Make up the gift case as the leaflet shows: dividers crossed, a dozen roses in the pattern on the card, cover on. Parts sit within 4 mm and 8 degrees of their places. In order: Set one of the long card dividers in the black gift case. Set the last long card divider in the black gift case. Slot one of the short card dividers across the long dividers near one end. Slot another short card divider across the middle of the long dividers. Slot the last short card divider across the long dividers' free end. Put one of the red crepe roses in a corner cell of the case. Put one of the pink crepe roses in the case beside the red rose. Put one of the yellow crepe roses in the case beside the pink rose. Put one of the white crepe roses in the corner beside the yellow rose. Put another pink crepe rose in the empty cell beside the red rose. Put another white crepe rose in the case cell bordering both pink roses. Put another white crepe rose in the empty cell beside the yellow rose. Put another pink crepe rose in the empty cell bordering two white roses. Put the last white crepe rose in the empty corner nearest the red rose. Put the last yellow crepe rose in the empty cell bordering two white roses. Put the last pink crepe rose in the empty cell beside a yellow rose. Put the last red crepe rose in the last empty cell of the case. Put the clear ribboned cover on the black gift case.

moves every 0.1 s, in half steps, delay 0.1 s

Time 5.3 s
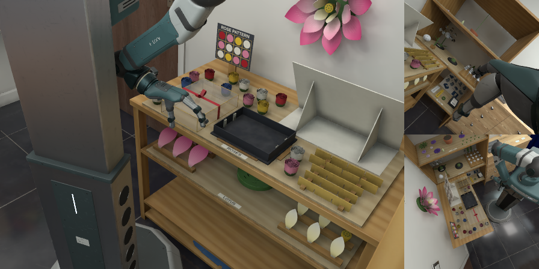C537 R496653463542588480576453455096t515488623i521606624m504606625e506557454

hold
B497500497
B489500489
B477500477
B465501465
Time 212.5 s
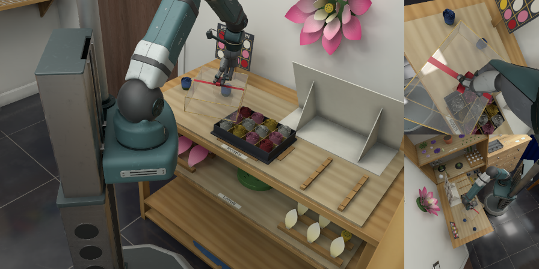C537 R527675562481580443525560576000t550553615i520546619m505533587e496569504

R541500471500460500500
R541500471500460500500
R541498471500462500500
R541498471500462500500
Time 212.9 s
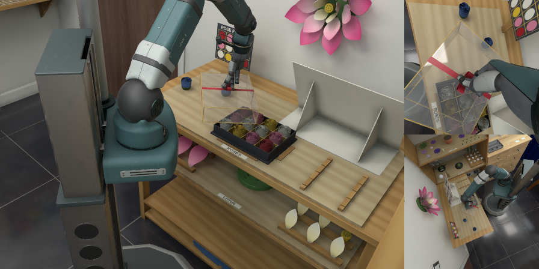C537 R536675557496580440505560580000t550553615i520546619m505533587e500569502

R542500469499462502500
R542500469499462502500
R543500470500462500500
R542498469500462500500
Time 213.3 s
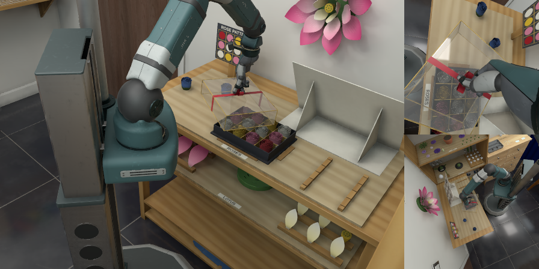C537 R545675550512580441483560578000t550553615i520546619m505533587e503568499

R543498467500462500500
R543498467500460500500
R542500469500462500500
R538498471500466500500
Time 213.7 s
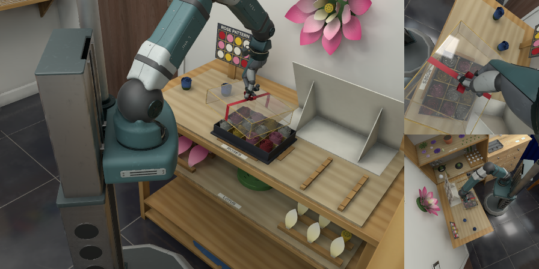C537 R556675543530580448460560569000t550553615i520546619m505533587e506568496

R529498478500474500500
R521498484500482500500
R509500493500490500500
hold
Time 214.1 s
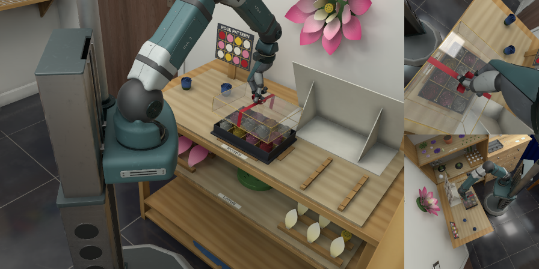C537 R562675539539580454449560561000t550553615i520546619m505533587e508568494

hold
hold
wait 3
R500512496502498497500
R500524493506496494500
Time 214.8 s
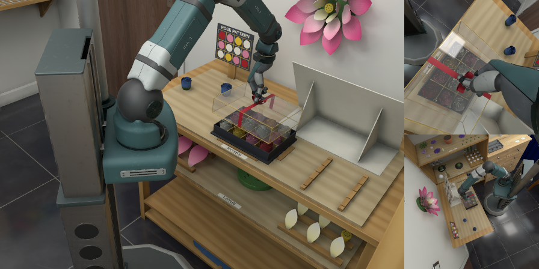C537 R562675539539580454448560561000t550553615i520546619m505533587e508568494

R500536493506496494500
R500540496
R501538498501498498500
R500532500
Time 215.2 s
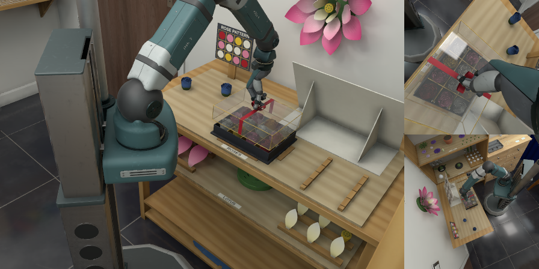C537 R562682538543580458449560562000t550553615i520546619m505533587e509569494

R500528500
R500528500
R500532500
R499534502
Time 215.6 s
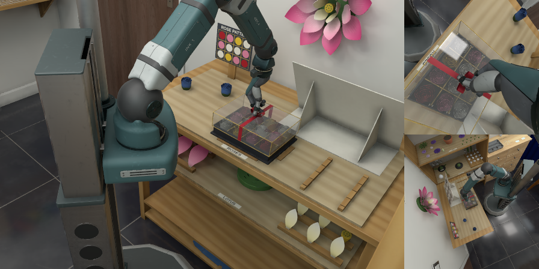C537 R562688538543580458449560561000t550553615i520546619m505533587e511572496

R499528502
R500520500
R500510500
hold
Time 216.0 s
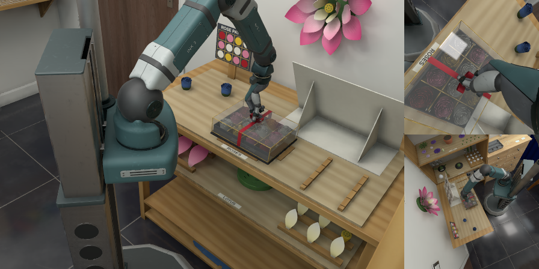C537 R562694539543580458449560561000t550553615i520546619m505533587e512575498

hold
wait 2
Rt505489503i500499500
Ri500499500
Rt501489504i500501500
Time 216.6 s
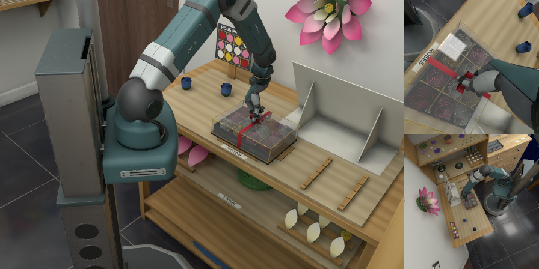C537 R562695539543580458449560561000t553548617i520545619m505533587e513575499

Rt503489503i500501500
Rt505490501
Rt506493499
Rt507497498
